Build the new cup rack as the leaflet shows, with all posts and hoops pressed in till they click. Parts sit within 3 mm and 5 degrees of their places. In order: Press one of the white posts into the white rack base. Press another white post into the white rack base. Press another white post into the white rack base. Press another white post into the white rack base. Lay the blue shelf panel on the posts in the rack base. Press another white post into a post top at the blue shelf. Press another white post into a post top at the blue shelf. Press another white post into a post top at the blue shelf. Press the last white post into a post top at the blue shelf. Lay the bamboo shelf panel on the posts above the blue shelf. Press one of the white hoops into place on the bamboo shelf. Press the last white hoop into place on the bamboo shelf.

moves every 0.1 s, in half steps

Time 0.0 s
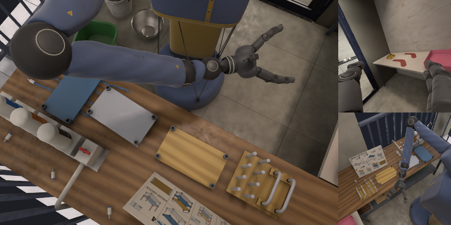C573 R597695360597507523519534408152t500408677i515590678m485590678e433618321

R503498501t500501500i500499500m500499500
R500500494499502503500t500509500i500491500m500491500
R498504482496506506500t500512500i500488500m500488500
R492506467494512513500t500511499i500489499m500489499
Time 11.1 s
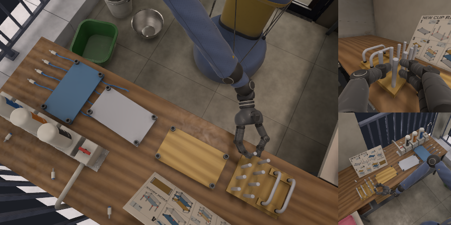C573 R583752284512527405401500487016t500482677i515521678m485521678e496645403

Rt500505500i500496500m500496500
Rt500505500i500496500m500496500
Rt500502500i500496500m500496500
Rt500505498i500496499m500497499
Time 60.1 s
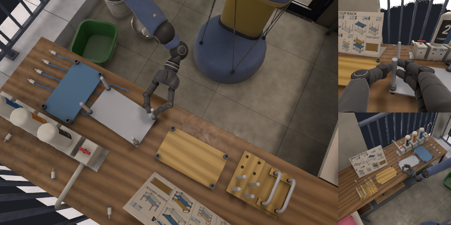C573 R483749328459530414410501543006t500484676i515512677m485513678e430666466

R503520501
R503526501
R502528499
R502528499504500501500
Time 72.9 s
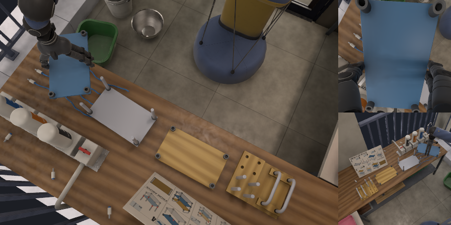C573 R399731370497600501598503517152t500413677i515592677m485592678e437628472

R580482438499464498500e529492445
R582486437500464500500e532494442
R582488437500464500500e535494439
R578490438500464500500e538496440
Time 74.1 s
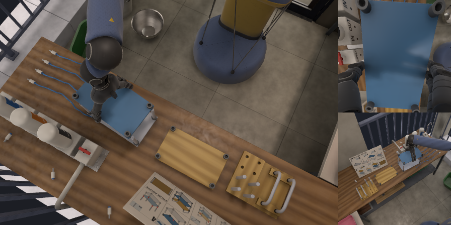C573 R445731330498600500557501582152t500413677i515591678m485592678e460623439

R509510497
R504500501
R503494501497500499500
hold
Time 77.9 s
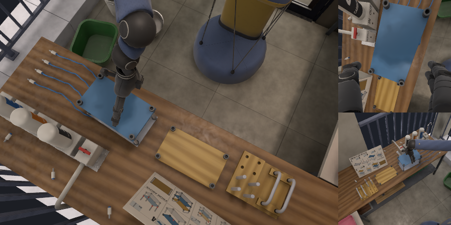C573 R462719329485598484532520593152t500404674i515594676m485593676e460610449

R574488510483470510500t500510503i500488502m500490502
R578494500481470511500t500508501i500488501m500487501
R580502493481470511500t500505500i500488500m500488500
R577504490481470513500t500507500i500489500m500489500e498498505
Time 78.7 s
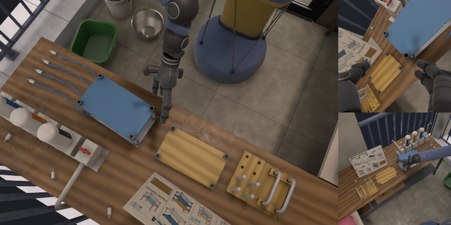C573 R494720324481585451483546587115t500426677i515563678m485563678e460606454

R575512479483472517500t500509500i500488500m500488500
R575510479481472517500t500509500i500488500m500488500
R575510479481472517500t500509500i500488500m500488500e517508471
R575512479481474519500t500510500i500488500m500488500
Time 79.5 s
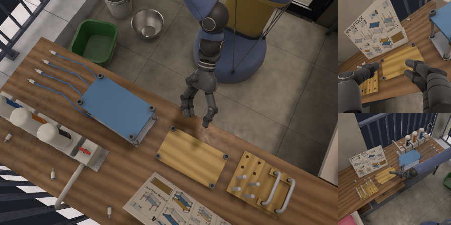C573 R526725313485564424437553557063t500450677i515536678m485536678e470608439

R592512471502470523500t500512500e554502449
R594516466504470522500t500512500i500497500m500497500e560504447
R591518463504470522500t500503499i500497499m500497499
R583522460502472523500t500508497i500492498m500492498
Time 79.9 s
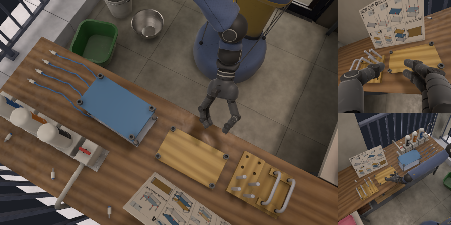C573 R546729306491564423418540542047t500463677i515532678m485533678e484608427

R578524455495472523500t500504499i500498500m500498500
R566528453487474522500t500510498i500495499m500495499e550530450
R559530451480476522500t500500501i500504501m500504501e527554452
R550534450476480521500e504580452
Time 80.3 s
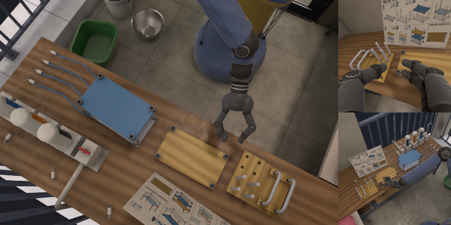C573 R561735295496557418406526523036t500470675i515528677m485528677e495614416

R541536447476480521500e493592456
R534540441474480522500e486604460
R529542439474482522500e483608466
R522542441473484520500e487606469
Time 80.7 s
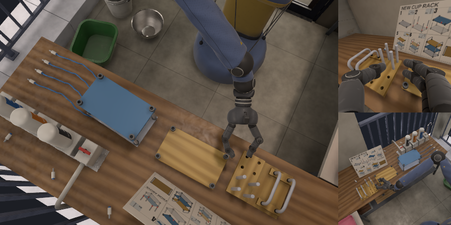C573 R568744282500541409401512506043t500466676i515532678m485532678e493634407

R514540444475484520500e493592475
R506532457480488516500e496572482
R501518472486492509500e507544485
R500506487491496503500
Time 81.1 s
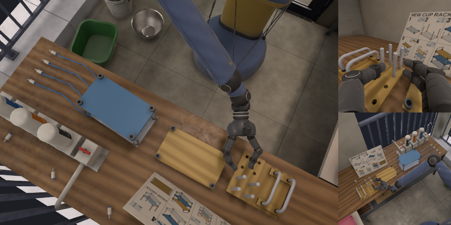C573 R570751272503529405400501497043t500466676i515532678m485532678e493648403

hold
hold
R501498502500500500500
hold
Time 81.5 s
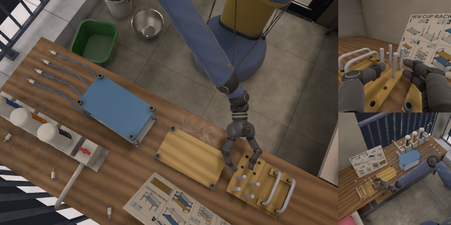C573 R570751272504528404400500496043t500466676i515532678m485532678e494649403

R502498499t500503500i500496500m500496500
R504498488t500504500i500495500m500495500
R505500477i500495500m500495500
R506502470t500504500i500495500m500495500
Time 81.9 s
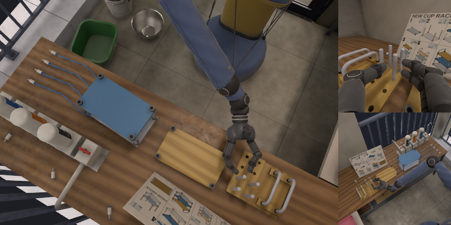C573 R570752268504528404400500496034t500470676i515527678m485527678e495650402

R506502468500502500500t500504500i500495500m500495500
R505500473t500504500i500495500m500495500
R501498480t500504500i500495500m500495500
R501498491t500504500i500495500m500495500
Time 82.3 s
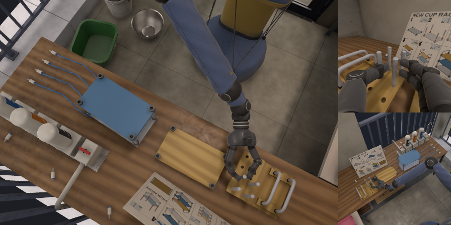C573 R570752263503528404400500497023t500475676i515521678m485521678e498652400

Rt500504500i500495500m500495500
Rt500504500i500495500m500495500
Rt500504501i500495500m500495500
Rt500504501i500495500m500495500
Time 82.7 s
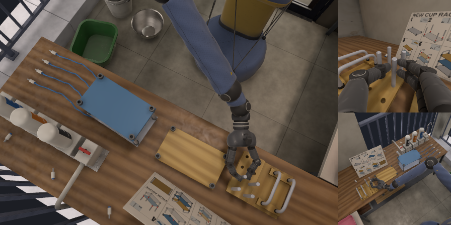C573 R571752263503528404400500497013t500480677i515515678m485516678e498652400

Rt500504500i500495500m500495500
Rt500500499i500495500m500499500
Rt500507497i500496498m500495498
Rt500520492i500487494m500486494
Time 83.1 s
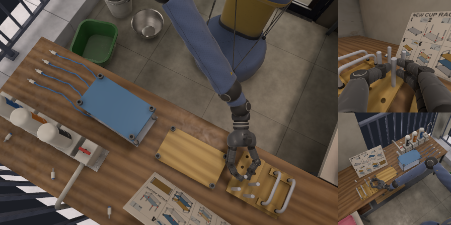C573 R571752263503528404400500497009t500481676i515512678m485514678e498652400

Rt500531485i500479489m500477489
Rt500532483i500476488m500475488
Rm500474487
R504494501i500475487
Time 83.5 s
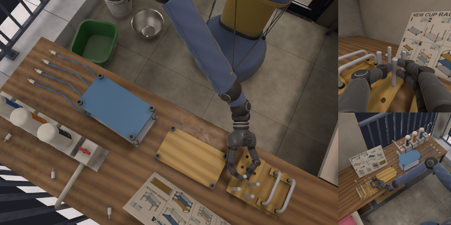C573 R571752263503528404400500497006t500484676i515513678m485514678e498652400

R504482501
R503466501501500502500
R502442499509502501500
R504422499519506500500
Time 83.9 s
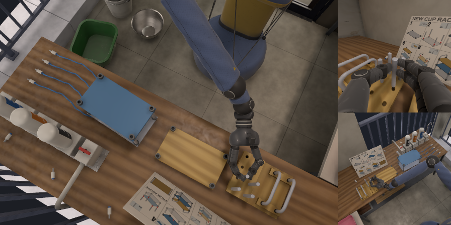C573 R571743262502532405400500498006t500484676i515512678m485514678e496648402

R500410500525508499500
R497410503528508501500
R475420513528510501500
R449436523530510500500
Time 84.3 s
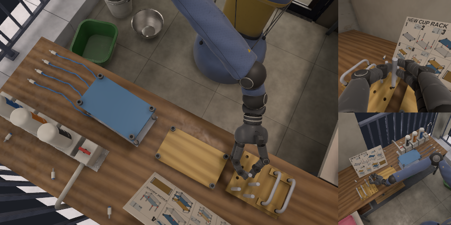C573 R567727264497550413400500504006t500484676i515512678m485514678e494637406

R424448531533512499500
R410458539533512499500
R405472542523512498500
R403478543511512500500
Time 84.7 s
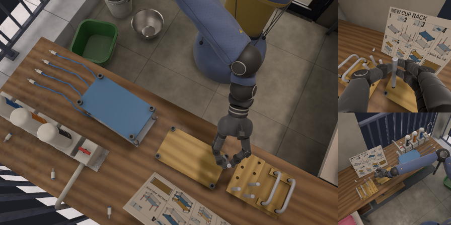C573 R547719273491565425401501512006t500484676i515512678m485514678e486628414

R403486543504512501500
R401484544502512499500
R401486544500512500500e443488550
R401486544501512502500
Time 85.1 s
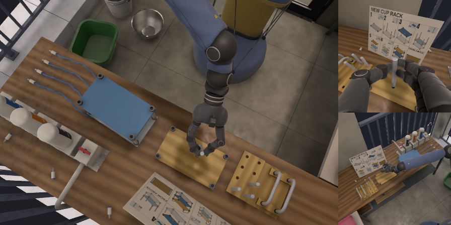C573 R525717283485565426402501521006t500484676i515512678m485514678e473625425

R405486544501512502500
R403486543500512500500
R403486543502512499500
R399486545502512499500
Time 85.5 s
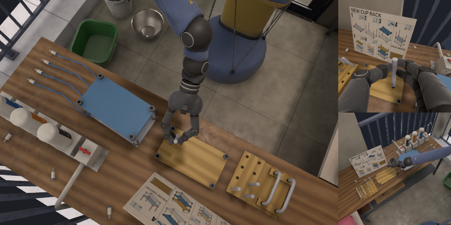C573 R503714293479566428404501529006t500484676i515512678m485514678e462623438

R405486544500510500500e452498555
R404486545501510502500e456496556
R405484542501512502500e458500555
R405486542500512500500e458506555
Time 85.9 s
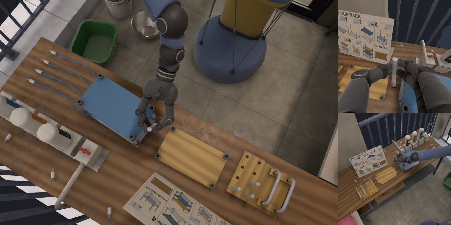C573 R482712303473566430407501537006t500484676i515512678m485514678e452622451

R403486543500512500500
R402484546500512500500
R404484545500512500500
R403484543501512502500t500529485m500473487e467506556
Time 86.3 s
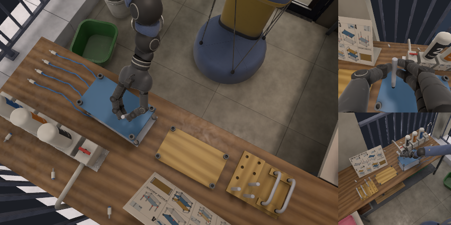C573 R459709313467566432411501545006t500484676i515512678m485514678e443623464

R403486543499512503500e469506556
R404486545497512503500e466514559
R404486545486512507500e458526572
R402488546476512515500e452538581
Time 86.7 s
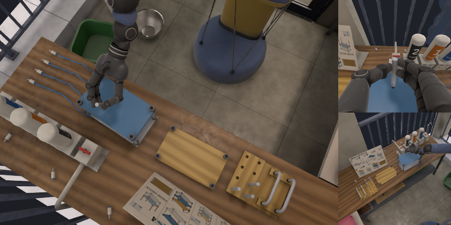C573 R438707322459559431415501552006t500484676i515512678m485513678e435625478

R404494547471512519500e452548585
R405496544469510520500e455554582
R411504542471510519500e460558578
R422510538474510518500e467558563
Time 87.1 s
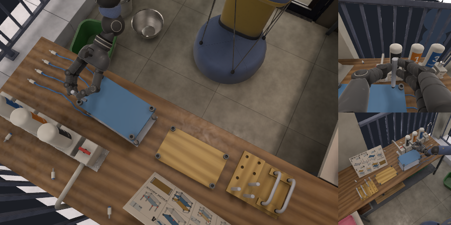C573 R417707332446538425419501558006t500484676i515512678m485513678e427635496

R449522524479506514500e473562544
R477524513486504509500e478564527
R494516506493502505500e486546514
hold
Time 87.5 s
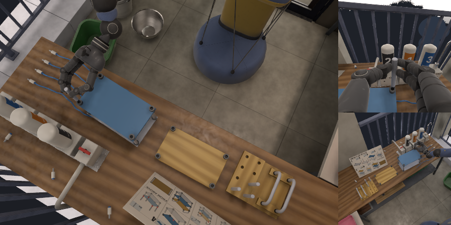C573 R411711335442529424421501561006t500484676i515512678m485513678e422646502

hold
hold
hold
hold
R504498499
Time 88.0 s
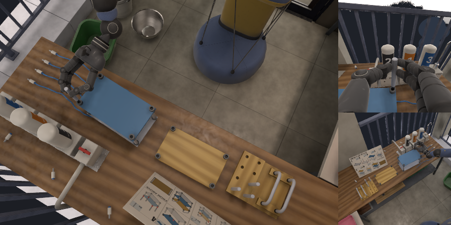C573 R411711335442529424420502561006t500484676i515512678m485513678e422646503

hold
hold
hold
R504500499
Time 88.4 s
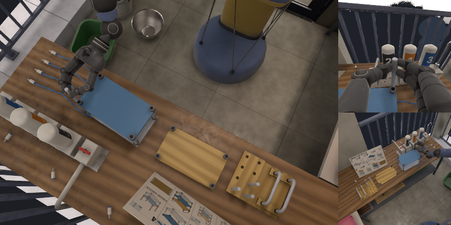C573 R411711334442529423420502560006t500484676i515512678m485513678e422646502

R503506497502500499500
R503510497
R502510499
R503510501
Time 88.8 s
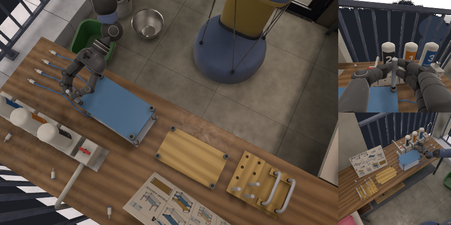C573 R411714334443530424420501561006t500484676i515512678m485513678e422647501

R503508501
hold
R503498501
hold
hold
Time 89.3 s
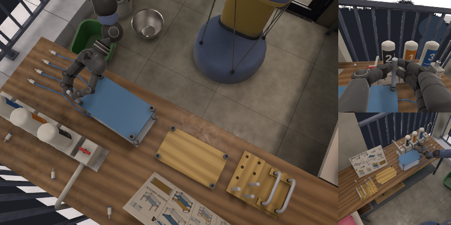C573 R411715334443530424420501560006t500484676i515512678m485513678e422648501

hold
hold
R503494501
Ri500474486m500473486
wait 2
R503504501
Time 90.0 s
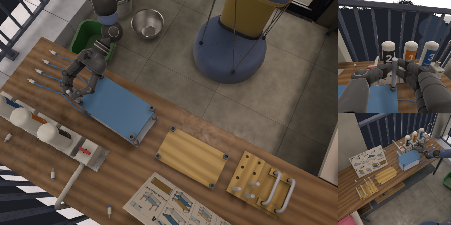C573 R411715334443530424420501560006t500484676i515512678m485513678e422647501

R503512501
R503518501
R503520501
R503526501
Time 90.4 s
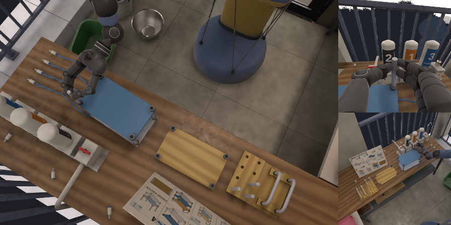C573 R411717334442529424420502561006t500484676i515512677m485513678e422649501

R501528502t500531483i500476488m500475488
R503528501
hold
hold
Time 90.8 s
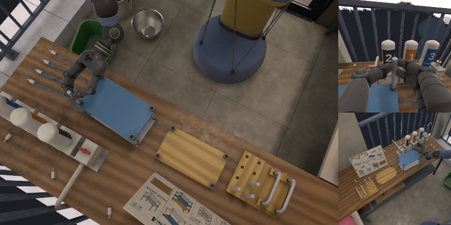C573 R411717334442528424421502561006t500484676i515512678m485514678e422649500

R501510502t500524488i500481491m500481491
R501496502t500508497i500493498m500493498
R503494503t500499500i500501500m500501500
Rt500498500i500502500m500502500
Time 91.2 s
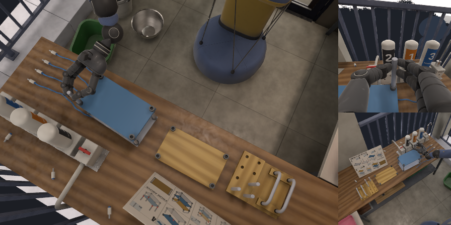C573 R411717334443530424420501560009t500483676i515513678m485515678e422649501

Rt500497500i500503500m500503500
R506494504t500497500i500504500m500504500
R514494516t500487500i500513500m500513500e499496509
R525492527502500499500t500486500i500516500m500515500
